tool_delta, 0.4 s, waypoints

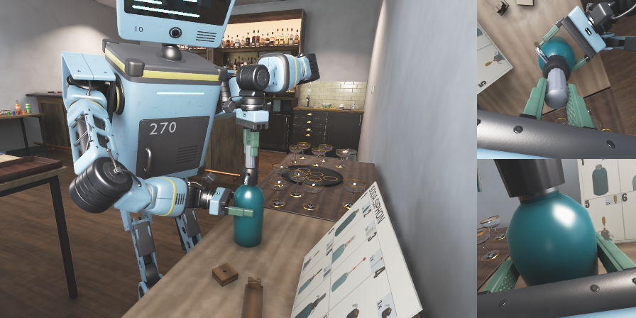R 47 355 756, 99 7 -13, -13 1 -99, 93. L 41 178 755, 1 100 1, -44 -1 90, 28. Base. Camera 480, 1 26 97, 100 -2 0

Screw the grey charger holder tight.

R500500500500500499491 L501500500500501597494 B500500500
